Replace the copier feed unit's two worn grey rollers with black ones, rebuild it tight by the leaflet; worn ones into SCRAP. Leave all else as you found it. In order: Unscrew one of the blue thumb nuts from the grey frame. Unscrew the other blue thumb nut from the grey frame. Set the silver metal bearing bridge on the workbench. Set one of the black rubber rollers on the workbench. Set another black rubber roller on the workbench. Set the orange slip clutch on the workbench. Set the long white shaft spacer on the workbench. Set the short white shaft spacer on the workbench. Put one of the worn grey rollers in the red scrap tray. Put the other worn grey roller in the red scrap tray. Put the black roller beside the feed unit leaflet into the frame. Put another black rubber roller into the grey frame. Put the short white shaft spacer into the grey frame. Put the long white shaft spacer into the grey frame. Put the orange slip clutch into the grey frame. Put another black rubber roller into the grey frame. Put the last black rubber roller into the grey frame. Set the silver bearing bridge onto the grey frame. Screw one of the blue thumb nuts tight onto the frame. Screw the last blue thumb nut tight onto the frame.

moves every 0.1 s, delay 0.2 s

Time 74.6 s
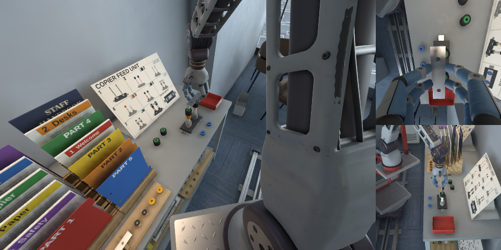C547 R513595382500600500414500551022t518481646i518519646m482519646r482481646e532476308 E491547

R520543488
R516545490
R513546492i500476490m500477491r500522491
R510544494500501499500m500476490r500523490
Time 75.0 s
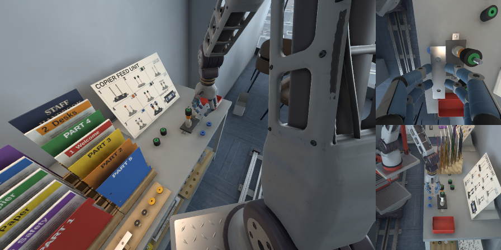C547 R523612377500600500414500551022t518481646i518519646m482519646r482481646e535480315 E491547

R506538497t500517493i500476489
R503529498
R501519499
R500511500t500510496i500485495m500485495r500514495
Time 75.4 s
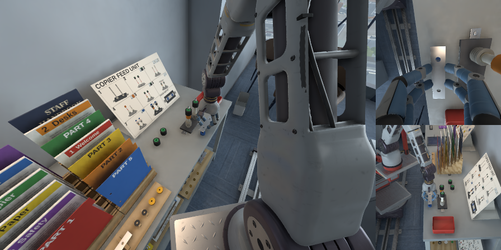C547 R526630374500600499415501552022t518481646i518519646m482519646r482481646e534488325 E491547

R499505501t500502499i500497499m500497499r500503499
R500503500t500499500i500501500m500501500r500499500
R500501500
Rt500499500i500501500m500501500
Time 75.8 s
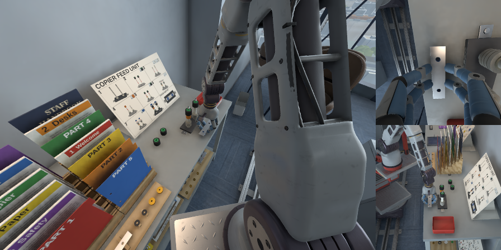C547 R526634374500600500415501552025t518480646i518521646m482521646r482480646e534490327 E491547

Rr500499500
Rt500496500i500504500m500504500r500496500
Rt500492500i500507500m500508500r500492500
Rt500493500m500507500
Rt500496500m500504500
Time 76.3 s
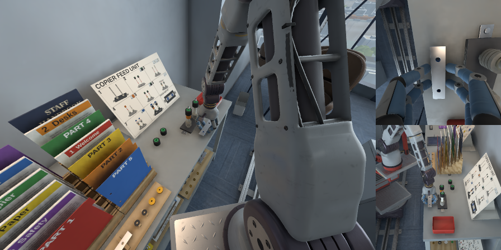C547 R526634374500600500415501552036t518474646i518526646m482526646r482474646e534490327 E491547

R500497500
R500491500
R500481500t500498500i500502500m500502500r500498500
R500468501500502500500
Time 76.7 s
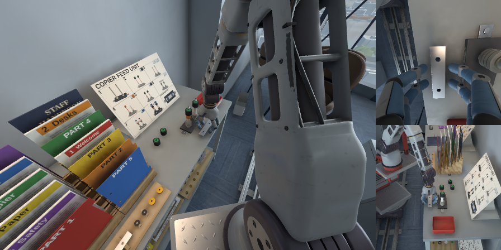C547 R526632374500600500415501552041t518472646i518529646m482529646r482471646e534489326 E491547

R499458503500503501500
R497453504500503501500
R494452504500504500500
R490452505500504500500
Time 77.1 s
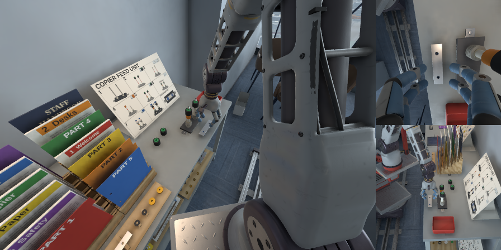C547 R526616375500600500416500555045t518470646i518530646m482530646r482470646e536481315 E491547

R485455506500504500500
R478459507499503500500
R471469507499503500500
R466486508500504500500
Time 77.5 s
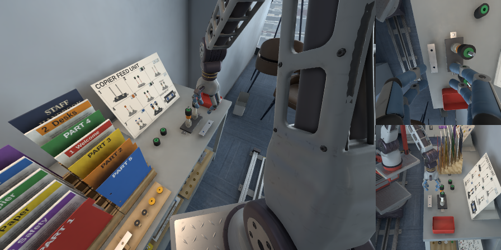C547 R518595378500600500420500560045t518470646i518530646m482530646r482470646e535475305 E491547

R467505508500504500500
R477523507500503500500
R487532504500502500500
R495530502
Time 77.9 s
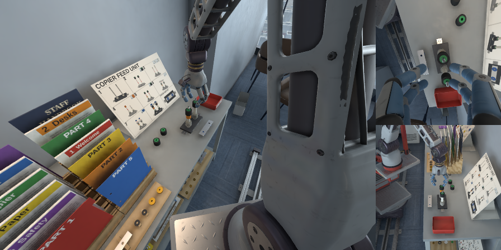C547 R507597381501600500423500564045t518470646i518530646m482530646r482470646e529477309 E491547

R499522501t500502500i500498500m500498500r500502500
R500514500t500506500i500494500m500495500r500505500
R500509500t500509500i500491500m500491500r500509500
Rt500502500i500496500m500496500r500504500
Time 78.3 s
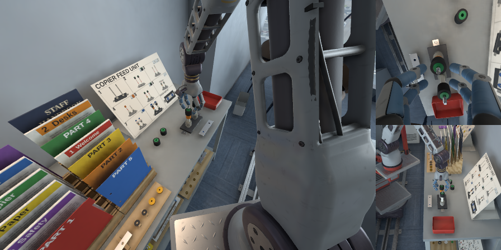C547 R505608382501600500423500564038t518473646i518527646m482528646r482472646e527481314 E491547

Rt500513496i500481494m500481494r500519494
R500500499t500501500i500499500m500500501r500500501
Rt500498501i500502501m500499501r500501501
Rt500510497i500483495m500490497r500510497
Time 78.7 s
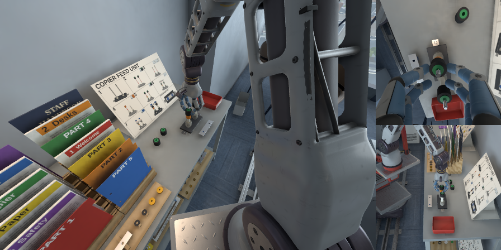C547 R506608382500600500423500564029t518477646i518523646m482517645r482483645e526482315 E491547

Rt500523490i500466484m500470485r500530485
R500495500t500526488i500463481m500467482r500533482
R500483500t500524490i500465483m500480490r500519490
R500472500t500519493i500472488m500490496r500510496
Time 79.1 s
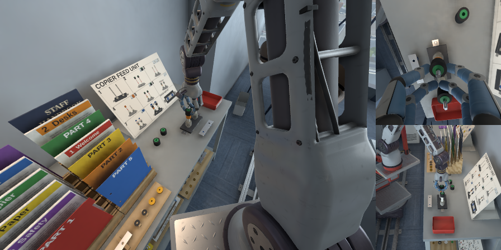C547 R506608381500600500423500564026t518479645i518521646m482505640r482495640e526481314 E491547

R500467500t500515495i500476491m500494498r500506498
R499466501t500512497i500480494m500498500r500503500
R494467504500498500500t500510497i500484495m500501501r500499501
R487477509500496500500t500508498i500488497m500504502r500497502
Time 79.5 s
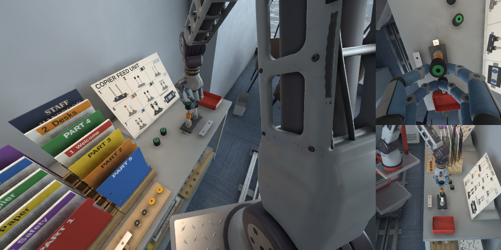C547 R505595382500600500423500564027t518479646i518521646m482506641r482494641e528477308 E491547

R478498515500495500500t500507498i500491497m500506502r500494502
R473519518499494500500t500505499i500493499m500507503r500493503
R473535518499494500500t500504499i500494498m500507502r500493502
R476543515500493501500i500495499m500506502r500494502
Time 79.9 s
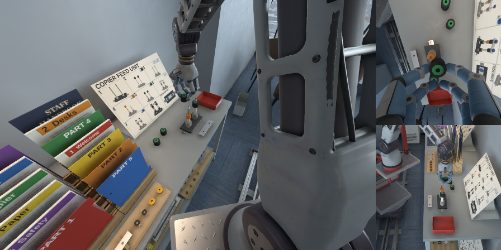C547 R497593387501600500419501559028t518478647i518521647m482511644r482489644e525480311 E491547

R481548513501493501500t500503499i500496499
R485549510501493500500m500503501r500497501
R489551507500493500500t500504499i500494498m500501500r500499500
R492548505500494500500t500505498i500492497m500498499r500502499
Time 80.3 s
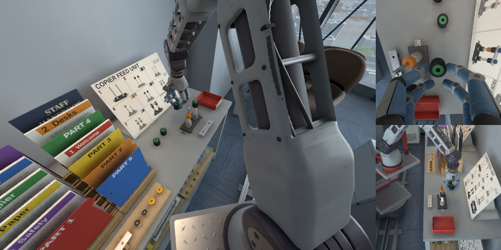C547 R488615393501600499413501549029t518477647i518522647m482517646r482483646e517491324 E491547

R496541503501495500500t500506498i500491497m500496499r500504499
R498532501501496501500t500507498i500490497m500495499r500505499
R499521500t500509497i500488496m500494498r500506498
R500511500t500506499i500493498m500498499r500502499
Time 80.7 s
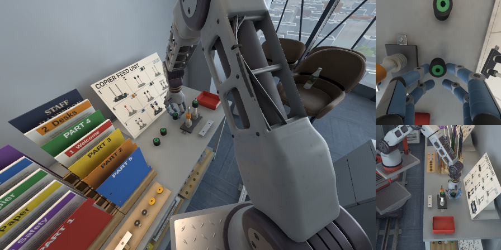C547 R486631394500600500410500543028t518478646i518521646m482513645r482487645e513501332 E491547

R500505500t500501500i500499500m500502501r500498501
Rt500499500i500501500m500505501r500495501
R500501500t500499500
Rt500499500i500501500m500504501r500496501
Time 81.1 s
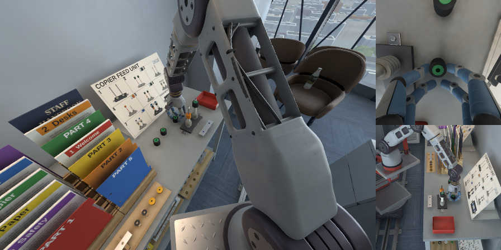C547 R486633394500600500410500543030t518477647i518523647m482514645r482486645e512503333 E491547

R500501500t500498500i500501500m500503500r500497500
Rt500495500i500504500m500505500r500495500
Rt500492500i500508500m500511501r500489501
Rt500494500m500512502r500488502
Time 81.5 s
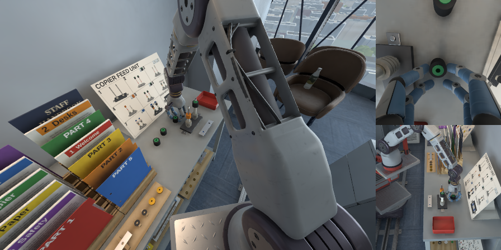C547 R486634394500600500410500543036t518473647i518525647m482519645r482481645e512503333 E491547

Rt500497500
Ri500502500m500506501r500494501
R500496500m500503500r500497500
R500485500
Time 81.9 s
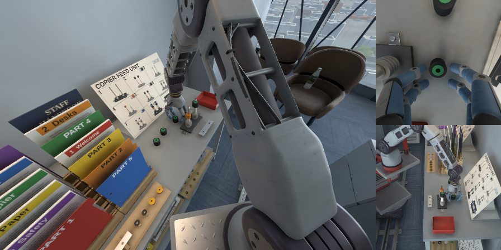C547 R486634394500600500410500543046t518469647i518531647m482530647r482470647e512503333 E491547

R501472500500499500500
R502459500
R506452501500498499500
R512448502500497499500
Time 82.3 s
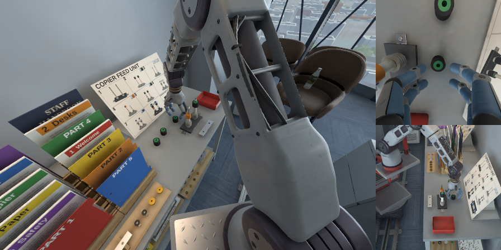C547 R487620394500600500409500542046t518469647i518531647m482531647r482469647e514497329 E491547

R518449503500497500500
R527452503500498500500
R535461504499498500500
R543474505499498500500
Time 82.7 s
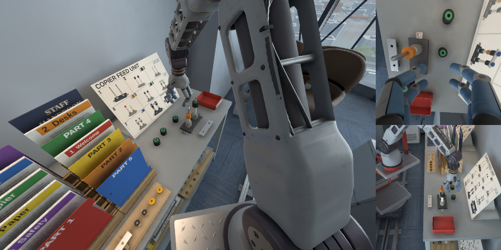C547 R494601395500600501408500539046t518469647i518531647m482531647r482469647e521487320 E491547

R543493506500498500500
R534516505500498499500
R522530503500498499500
R510529501
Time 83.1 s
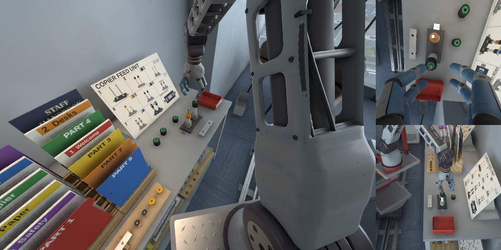C547 R511597398500600500407500536046t518469647i518531647m482531647r482469647e530484319 E491547

R503521500t500503500i500497500m500497500r500503500
R499515500t500507500i500493500m500494500r500506500
R499510500i500494500r500510500
Rt500506500i500495500m500495500r500505500
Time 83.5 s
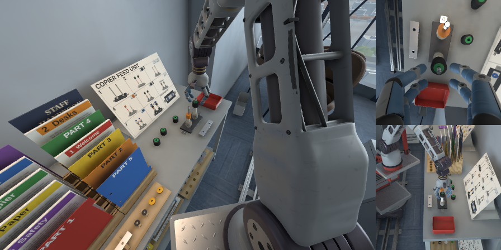C547 R513608398500600500406500535038t518473647i518527647m482527647r482473647e530488323 E491547

Rt500505500i500495500m500495500r500505500
Rt500502499i500497499m500497499r500503499
R500500500t500510496i500485495m500486495r500515495
Rt500518493i500474490m500476490r500525490
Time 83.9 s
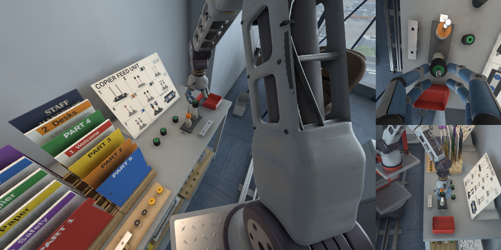C547 R513608398500600500406500535030t518478647i518524647m482523646r482478646e530488324 E491547

Rt500521491i500470487m500473488r500527487
R500495500t500520492i500472488m500483493r500517492
R500483500t500517494i500476491m500493498r500507498
R500472500t500513496i500481494m500498500r500502500
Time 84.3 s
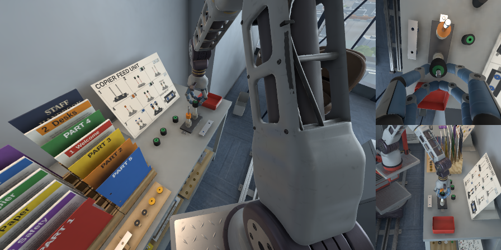C547 R513607398500600500406500535026t518479646i518521646m482506640r482495640e530488324 E491547

R500467500t500511497i500485495m500501501r500499501
R499467501500499500500t500508498i500488497m500504502r500496502
R497471505499497500500t500506499i500491498m500506503r500494503
R495482511499496500500t500505499i500493499m500508503r500493503
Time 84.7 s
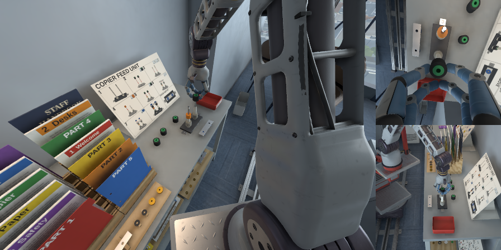C547 R513595398500600501406500534027t518479646i518522646m482508642r482493642e531483318 E491547

R491502518500495500500t500504499i500495499m500507503r500493503
R489521523500495500500t500503499i500495499m500506502r500494502
R488536524500494500500i500496499m500504501
R489543522500493500500t500502499m500503500r500497500
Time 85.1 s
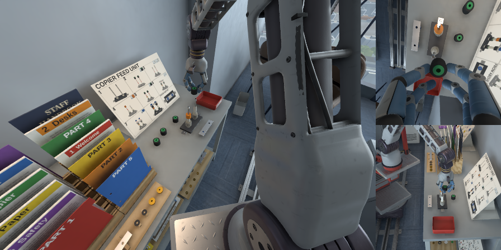C547 R510594405500600500404500528028t518478647i518523647m482516645r482486645e529488323 E491547

R490546518500493500500i500497499m500503500r500497500
R492547516501493500500
R493548512501493500500t500505499i500494499m500498500r500502500
R495546509501493500500t500508498i500488497m500492498r500508498
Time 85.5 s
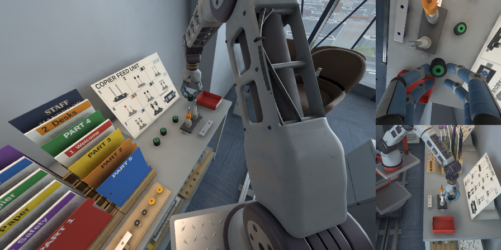C547 R506613413500600499402500518029t518478647i518523647m482520646r482482646e525501335 E491547

R497539506501494500500t500511497i500484495m500488496r500512496
R498530503t500509497i500486495m500493497r500508497
R499519501500498500500t500507498i500490497m500499500r500501500
R500511500t500504499i500494498
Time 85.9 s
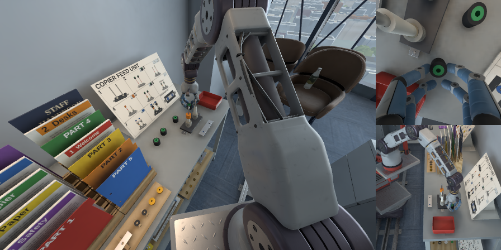C547 R504631416500600500400500510027t518479647i518522647m482510643r482492643e523511342 E491547

R500505500t500501500i500499500m500502501r500498501
R500503500t500499500i500501500r500499500
R500501500m500501500r500498500
Rt500499500i500501500m500502500
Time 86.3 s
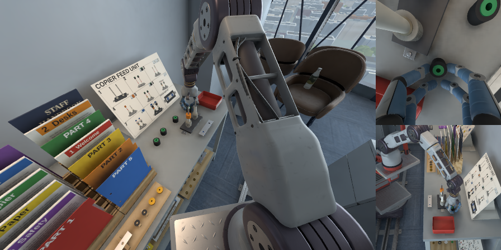C547 R504634416500600500400500509030t518477647i518523647m482512644r482490644e522513343 E491547

Ri500501500m500503500r500497500
Rt500496500i500504500m500505500r500495500
Rt500493500i500507500m500512502r500487502
Rt500492499i500507499m500514502r500484502
Rt500495499m500512502r500486502
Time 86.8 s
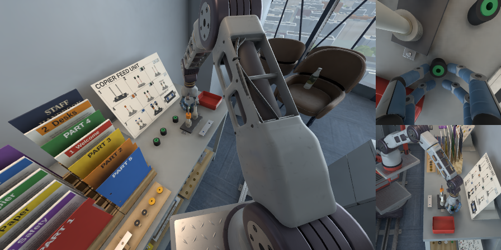C547 R504634416500600500400500509037t518474647i518527647m482517644r482484644e522513343 E491547

Rt500498500i500502500m500508501
R500497500r500495501
R500487500
R502476498t500502500i500498500m500498501r500501501
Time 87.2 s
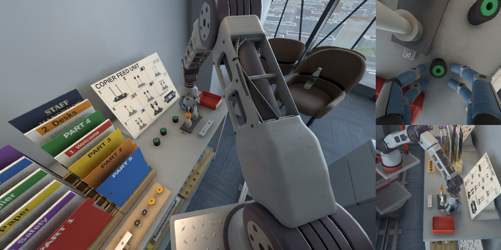C547 R504633416500600500400500509047t518469647i518531647m482530646r482471646e522512343 E491547

R511467493500501500500t500503499i500496499m500497500r500504499
R518463486t500511497i500484496m500485496r500516496
R520460476500501500500t500501500i500499500m500499500r500501500
R517460468t500507499i500490498m500490498r500510498
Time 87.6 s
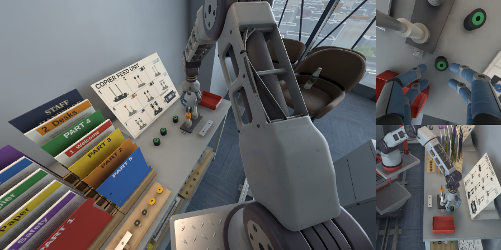C547 R508621413500600500400500510038t518473646i518527646m482526646r482474646e526503337 E491547

R510459463500501500500t500496502i500506502m500507502r500493502
R503460461499501500500
R495462459499501500500t500496501
R488470460499501500500
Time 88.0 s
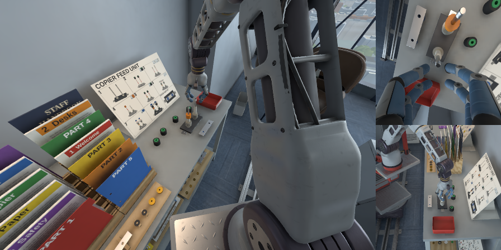C547 R512601396500600501401500511037t518473647i518526646m482526646r482474646e530486322 E491547

R481490467499501500500
R479512476499501500500
R484533487499501500500
R491542495500501500500
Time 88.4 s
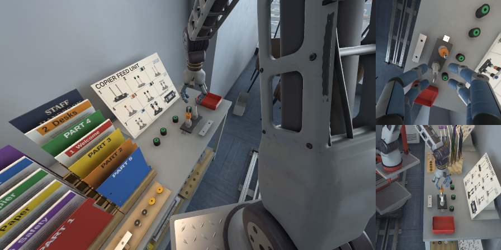C547 R506598384500600500401500512040t518472647i518528647m482528646r482472646e528479311 E491547

R496537499
R498523499t500502500i500498500m500498500r500502500
R500514500t500505500i500495500m500495500r500505500
R500509501t500505500m500491500r500509500
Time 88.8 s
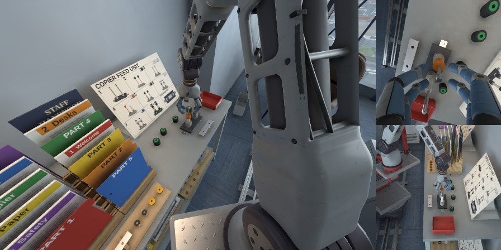C547 R503614382500600500401500513038t518473647i518527647m482527646r482473646e525484317 E491547

R500504500t500505500i500495500m500495500r500505500
R500502500t500505500i500495500m500495500r500505500
Rt500505500i500495500m500496500r500504500
Rt500504498i500494498m500494498r500506498
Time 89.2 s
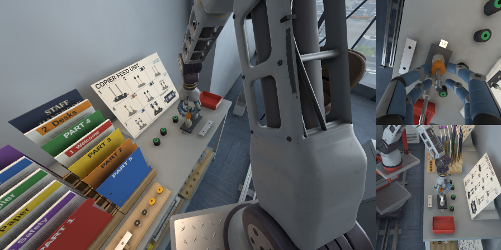C547 R503615382500600500401500513027t518479647i518522647m482521646r482479646e524485319 E491547

Rt500513495i500481493m500481493r500519493
Rt500515494i500478491m500479491r500521491
R500497500t500516494i500477490m500481492r500519492
R500487500t500514494i500479491m500491496r500509496
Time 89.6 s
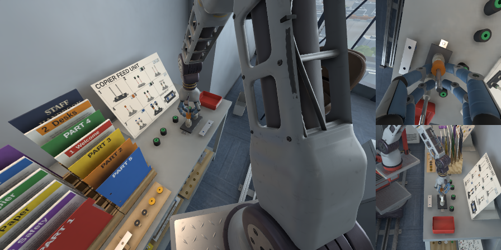C547 R503615382500600500401500513020t518483646i518518646m482506642r482494642e524485319 E491547

R500476500t500511496i500482493m500495498r500505498
R500470500t500508497i500486495m500498500r500502500
R500469500t500507498i500488496m500500501r500500501
R500468500t500506498i500490497m500502501r500498501
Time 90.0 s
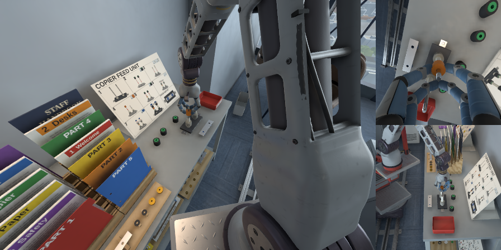C547 R503605383500600501401500513020t518483646i518518646m482507642r482494642e526482314 E491547

R500468499t500505499i500492498m500503501r500497501
R499466495t500503498i500495498m500505501r500495501
R499469488t500502499i500496499m500506502r500494502
R498488476t500502499i500498499m500506502r500494502
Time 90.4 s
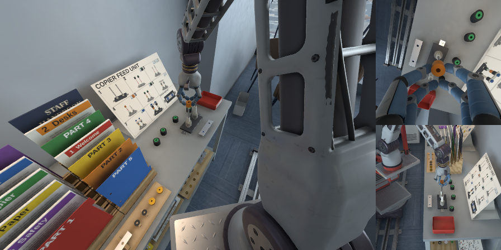C547 R503593382500600501401500513021t518482646i518519646m482509644r482491644e528476307 E491547

R498512467t500504499i500495498m500501500r500499500
R497532464499500500500t500508497i500489496m500494497r500506497
R497542466t500512496i500483494m500488495r500512495
R497549471t500512495i500482493m500488495r500512495
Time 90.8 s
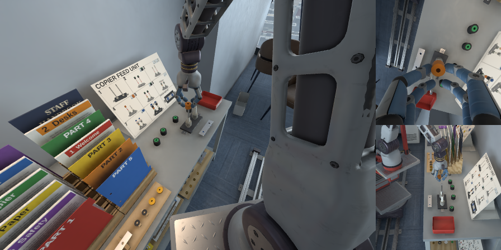C547 R502595369500600500401500513021t518482646i518519646m482512644r482488644e528473300 E491547

R498551475t500513496m500491497r500509497
R499553479t500512496i500483494m500495498r500505498
R499552483t500510497i500485495m500497499r500503499
R499547489t500508497i500488496m500499500r500501500
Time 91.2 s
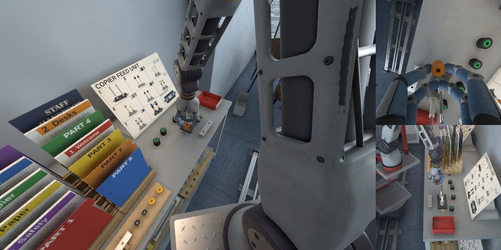C547 R501617358500600500401500513020t518483646i518518646m482506642r482494642e523478307 E491547

R499538494t500506498i500491497m500502501r500498501
R500524498t500504499i500493499m500504502r500496502
R500513499t500503499i500496499
R500506500t500501500i500499500m500499500r500501500
